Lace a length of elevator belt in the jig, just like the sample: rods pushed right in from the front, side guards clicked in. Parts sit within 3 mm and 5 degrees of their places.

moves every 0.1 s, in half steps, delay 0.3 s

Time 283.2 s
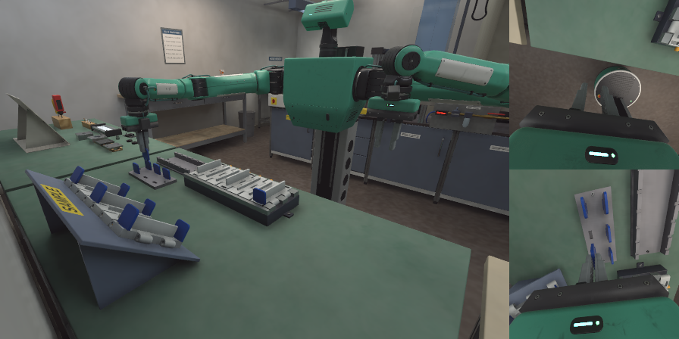C522 R406568471500600500568500574005e435523559 L590553417500600500425500566026e682515422

R609494446
R611500446
R611500446
R609498446
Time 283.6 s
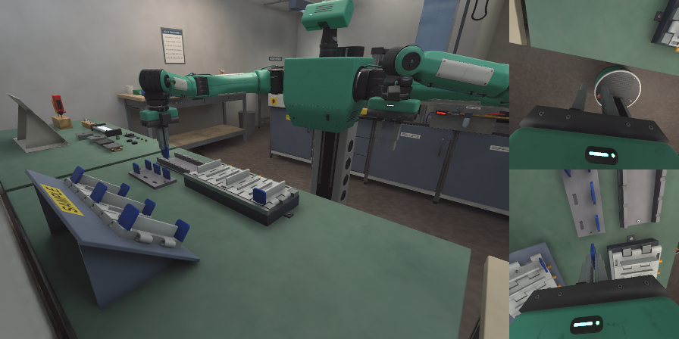C522 R429565458500600500568500574005e438523550 L590553417500600500425500566026e682515422

R609498446
R609502446
R607508448
R597526454498498500500
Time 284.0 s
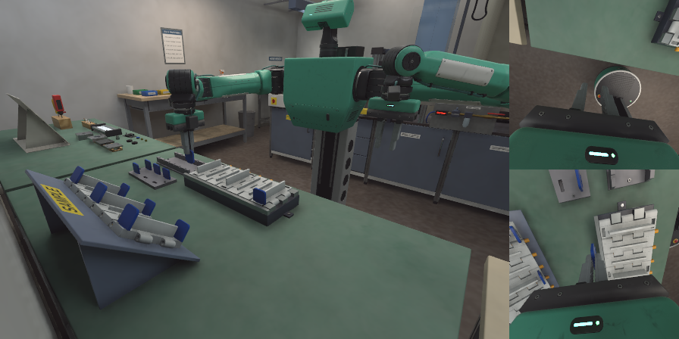C522 R453566446500600501568500574005e445524537 L590553417500600500425500566026e682515422

R579544461
R546550479
R514544496
R498524504
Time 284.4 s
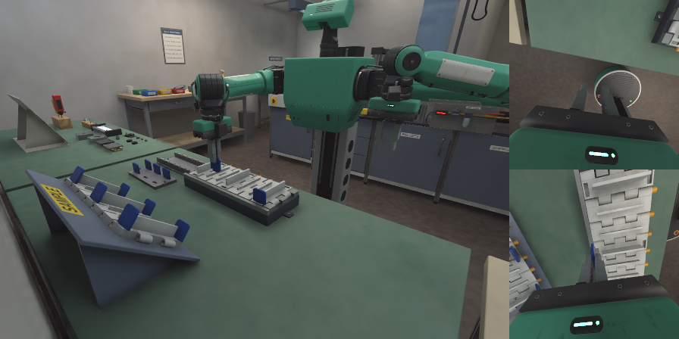C522 R474571434500600500567500574005e453526525 L590553417499600500425500566026e682515422

hold
hold
hold
hold
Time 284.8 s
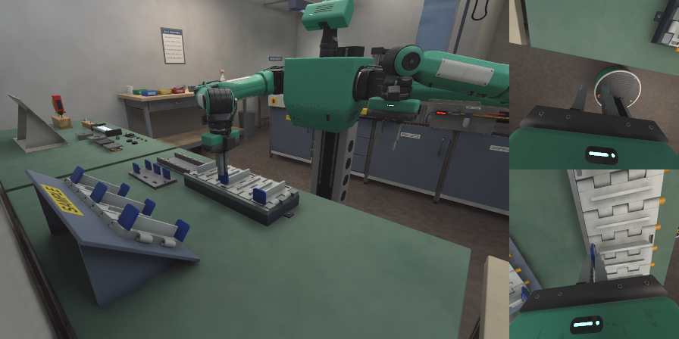C522 R476578434500600500567500574005e454530524 L590553417500600500425500566026e682515421

hold
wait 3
R500508502
R500518502
R500522502
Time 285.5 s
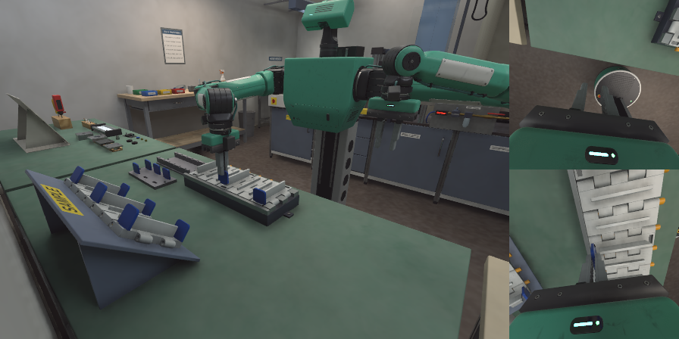C522 R476578433500600500567500574005e454530524 L590553417499600500425500566026e682515422

R500520502
R500522504
R500524504
R500526504
